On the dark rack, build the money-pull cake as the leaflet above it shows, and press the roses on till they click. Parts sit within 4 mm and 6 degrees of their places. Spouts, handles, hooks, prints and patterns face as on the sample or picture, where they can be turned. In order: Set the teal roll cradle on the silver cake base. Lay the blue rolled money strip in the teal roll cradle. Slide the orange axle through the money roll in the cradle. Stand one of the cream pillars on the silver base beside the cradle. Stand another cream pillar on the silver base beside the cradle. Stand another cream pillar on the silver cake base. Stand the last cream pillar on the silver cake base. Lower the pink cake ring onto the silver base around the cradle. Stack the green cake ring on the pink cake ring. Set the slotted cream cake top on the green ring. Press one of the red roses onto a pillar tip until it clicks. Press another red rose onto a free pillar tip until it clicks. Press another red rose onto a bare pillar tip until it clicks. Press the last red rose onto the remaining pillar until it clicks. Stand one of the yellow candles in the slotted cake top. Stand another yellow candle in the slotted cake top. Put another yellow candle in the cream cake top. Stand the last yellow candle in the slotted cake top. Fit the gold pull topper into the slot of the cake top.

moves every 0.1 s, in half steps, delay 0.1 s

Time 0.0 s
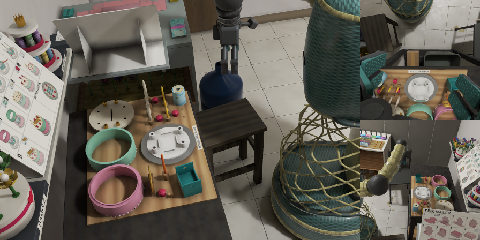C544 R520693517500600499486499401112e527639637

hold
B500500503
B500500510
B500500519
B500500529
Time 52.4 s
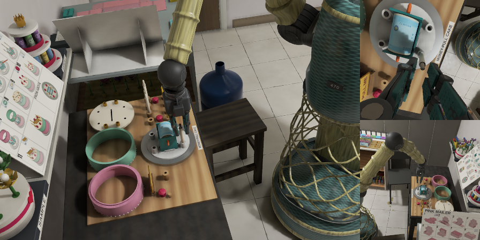C544 R475740495501600500599499515022e522602572

R498466506
R480458533
R458456564
R443466581
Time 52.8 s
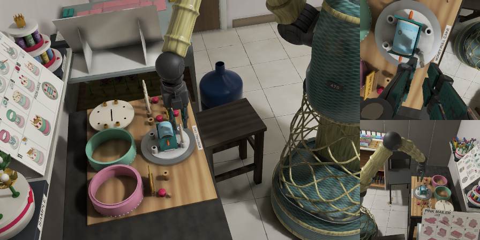C544 R473733498501600500599499515022e524600577

R439480585500498500500
R441492586
R443500588502500501500
R443510588
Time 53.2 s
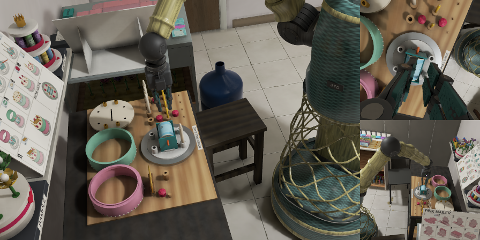C544 R461728516501600499599499516022e522601594

R441520586
R443532581e472524547
R450538573e472526539
R465534552e480520523
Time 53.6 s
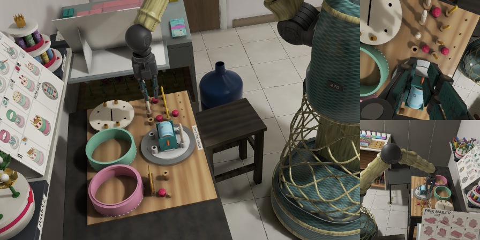C544 R448732535501600499599499516022e517606606

R478524531e488512511
R492510512e496504502
R499502502500500503500e500500497
Re501498498
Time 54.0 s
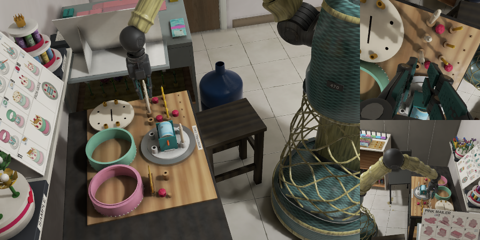C544 R442738543501600500599499516022e513609610

hold
R502502501
R502514501
R501526498
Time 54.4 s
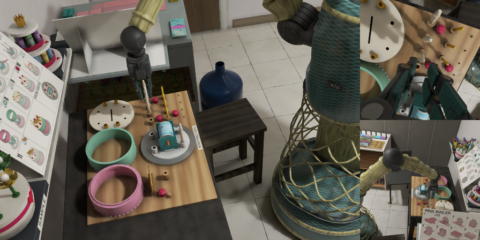C544 R442738543500600499599500516022e513609610

R501528498501500498500
R501524498
R500514500
hold
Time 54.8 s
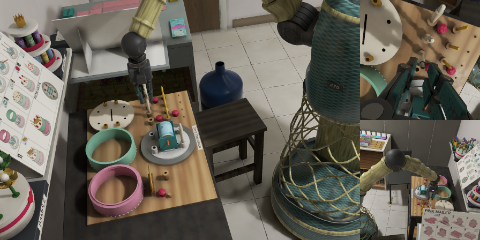C544 R442744543500600500599500516022e511611608

hold
R503498500500500500478
hold
hold
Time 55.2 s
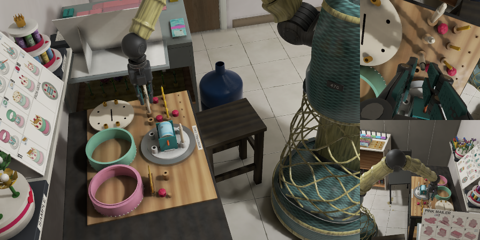C544 R442745543500600500599500516019e510611608

hold
hold
hold
R501492498
R501482498
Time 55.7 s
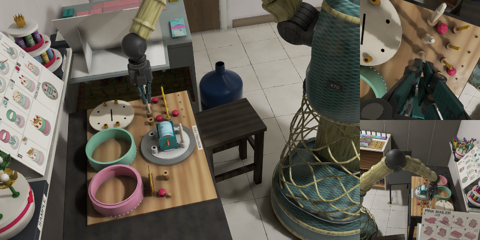C544 R442744543501600500599499516006e510611608

R500468500
R502456494
R506450466
R509450434
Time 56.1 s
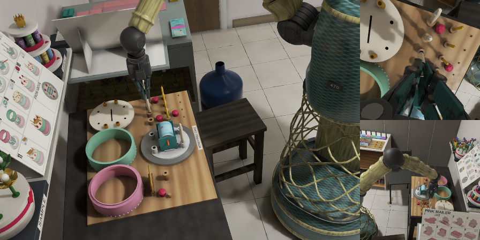C544 R443737542500600500599500516006e513609609

R511462414
R513476408
R515490407
R514498404e490504436
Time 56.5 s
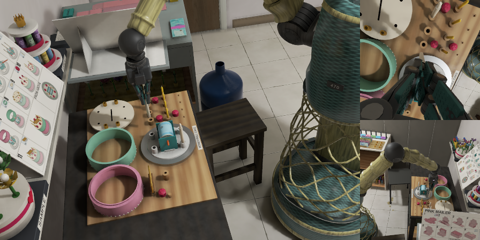C544 R445729523500600501599499516006e515606598

R513502403e488508434
R513504405e489510433
R513508411e491510434
R513512418e493512438
